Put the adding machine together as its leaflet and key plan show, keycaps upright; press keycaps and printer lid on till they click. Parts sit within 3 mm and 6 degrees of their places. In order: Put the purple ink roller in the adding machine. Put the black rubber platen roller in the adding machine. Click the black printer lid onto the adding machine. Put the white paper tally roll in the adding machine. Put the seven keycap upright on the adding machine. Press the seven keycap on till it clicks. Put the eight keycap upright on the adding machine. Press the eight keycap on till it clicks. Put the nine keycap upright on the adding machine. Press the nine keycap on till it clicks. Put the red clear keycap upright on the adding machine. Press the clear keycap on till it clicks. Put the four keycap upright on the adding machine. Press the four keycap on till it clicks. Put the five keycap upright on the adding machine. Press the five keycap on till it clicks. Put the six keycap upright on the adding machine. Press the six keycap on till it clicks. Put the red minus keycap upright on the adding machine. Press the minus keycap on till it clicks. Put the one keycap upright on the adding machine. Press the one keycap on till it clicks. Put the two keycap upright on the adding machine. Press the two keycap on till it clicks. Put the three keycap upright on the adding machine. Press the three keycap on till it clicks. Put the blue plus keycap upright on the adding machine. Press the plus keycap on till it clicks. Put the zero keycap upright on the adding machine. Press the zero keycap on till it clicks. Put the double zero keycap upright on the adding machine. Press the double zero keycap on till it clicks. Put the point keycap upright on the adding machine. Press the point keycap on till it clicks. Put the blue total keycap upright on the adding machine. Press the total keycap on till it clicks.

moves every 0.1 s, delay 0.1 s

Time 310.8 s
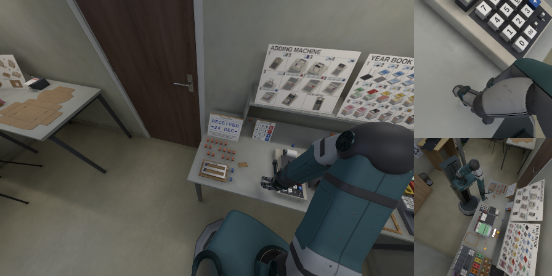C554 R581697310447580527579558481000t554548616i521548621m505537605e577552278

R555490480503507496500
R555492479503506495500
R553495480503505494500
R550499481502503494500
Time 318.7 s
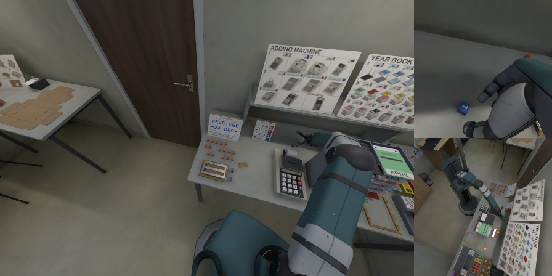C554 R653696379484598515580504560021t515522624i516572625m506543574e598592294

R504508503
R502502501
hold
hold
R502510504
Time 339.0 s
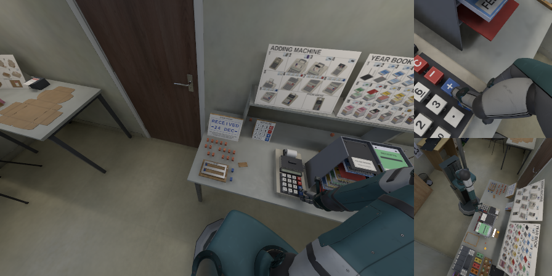C554 R625700294462586534587546481000t555545616i520548622m505538605e600557265

hold
hold
hold
hold
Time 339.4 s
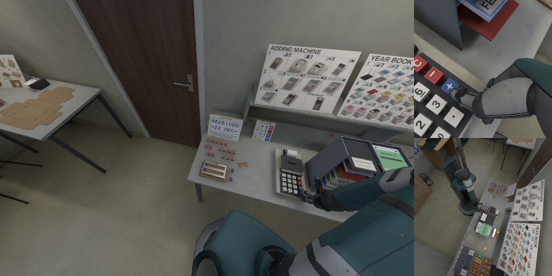C554 R625700294462586534587546481000t555543617i520548622m505538605e600557265

R500491501t507501497
R501483502500499500500
R504483507t507501497
R507491512500498500500t504501498
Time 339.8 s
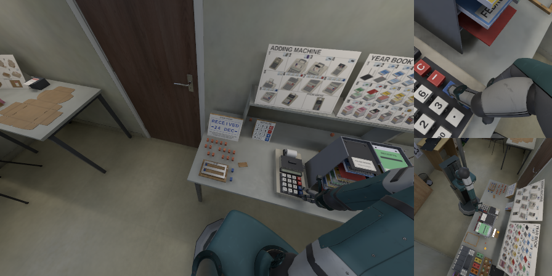C554 R626695295462586533587546482000t562544614i520548622m505538605e597554263

R506500512
R503507506
R500509502
R500508500
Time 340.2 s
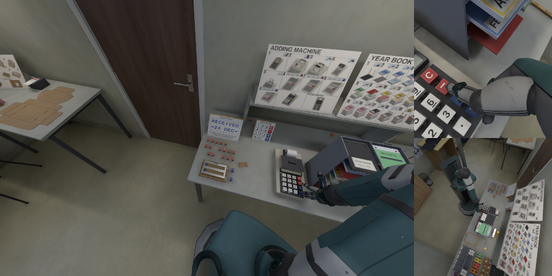C554 R627696298461586533587546483000t564544613i520548622m505538605e597555264

R500507500
R500507500
R500507500i501507503
R499507500i502512505
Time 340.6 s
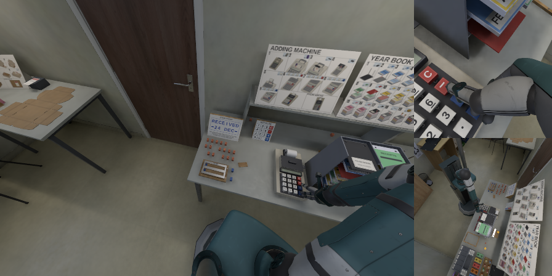C554 R628698298461586533587546483000t564544613i520542618m505538605e599557266

R499506500i503518508
Ri503518508
Ri503519508
R498506500i502519508
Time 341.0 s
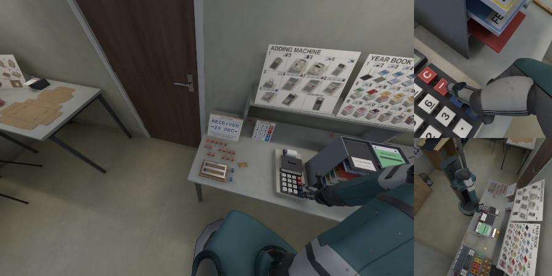C554 R628698299461586533587546483000t564545613i520541618m505538605e599557266

R498504500i501519508
R498495500i500519508
R499485500i499519508
R500474500i499519507
R500469499i500509503
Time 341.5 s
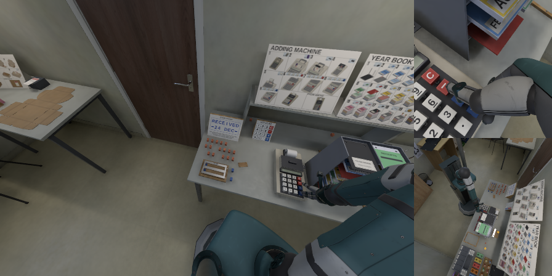C554 R627692298461586533587546483000t564544613i520560626m505538605e595553263

R500478499i501492497
R500491500i501486495
Ri500487495
Ri500493497
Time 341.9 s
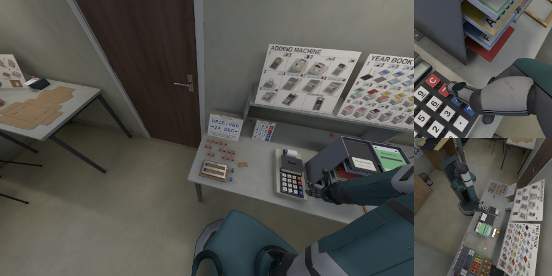C554 R627687298461586533587546483000t564544613i520550622m505538605e592549260

R499498499t489495506i498505502m500499487
R499491496499500501500t462481512i496526504m501506469
R497483490499501501500t456463510i495538503
R492477477498503502500t466456505i496543501
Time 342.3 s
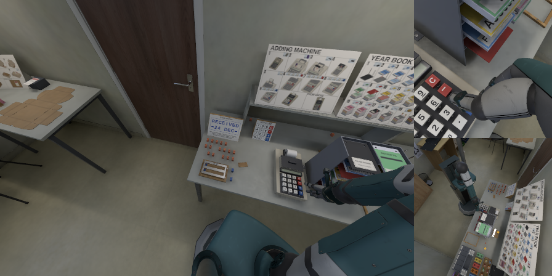C554 R627684297460586532587546483002t543534623i518563625m506539583e591548259

R487476465497506504500t486462499i498533499
R486480460497508505500t492476498
R487487461497508504500t495487498i500510498
R489492467498507504500
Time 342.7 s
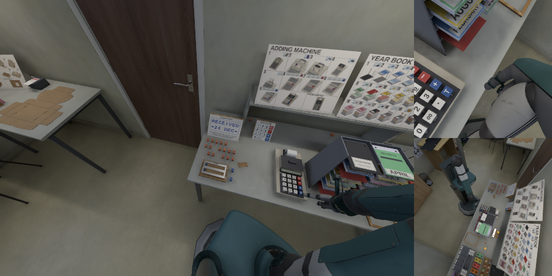C554 R622676284459585533583550474067t518491624i515603625m506543574e583540250

R492495474498506504500
R495497481498505503500
R497498486499503502500
hold
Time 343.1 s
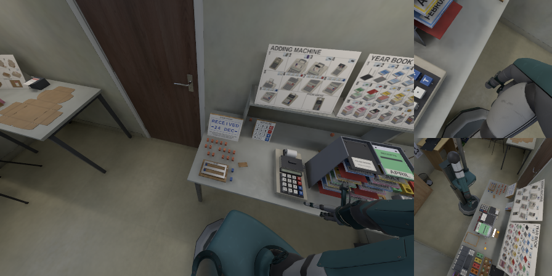C554 R618673274459584535578552466071t516488623i515605624m506543574e579537244

hold
R501500499
hold
hold
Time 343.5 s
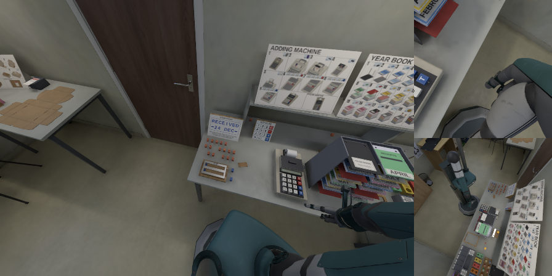C554 R618673273458584535578553465071t516488623i515605624m506543574e578537243

R500500500
hold
hold
hold
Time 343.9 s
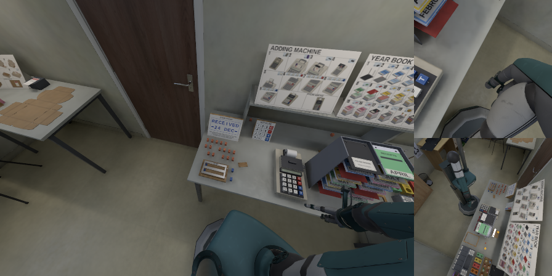C554 R618673273459584535578553465071t516488623i515605624m506543574e578537243

hold
hold
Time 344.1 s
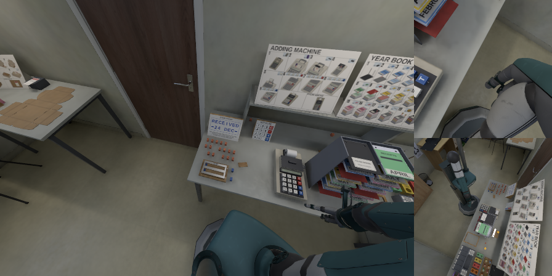C554 R618673273459584535578553465071t516488623i515605624m506543574e578537243

hold
hold
hold
hold
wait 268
done
